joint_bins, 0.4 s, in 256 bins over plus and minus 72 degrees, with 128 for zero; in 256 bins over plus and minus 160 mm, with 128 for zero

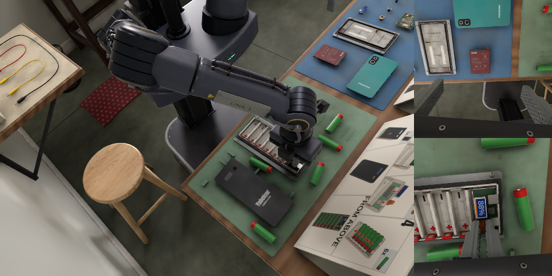R joints 1 61 24 73 -47 62 -57, 570 -83 35, 0 0 -100, 99 13 0, 7. L joints -3 10 -4 101 -21 70 7, 410 279 235, 0 0 -100, 0 -100 0, 110. Torso joints 504. Base. Camera 780 -364 742, -51 20 -84, 63 75 -20

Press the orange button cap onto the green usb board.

128 128 128 128 128 128 128 0 128 128 128 128 128 128 128 255 128 128 128 128
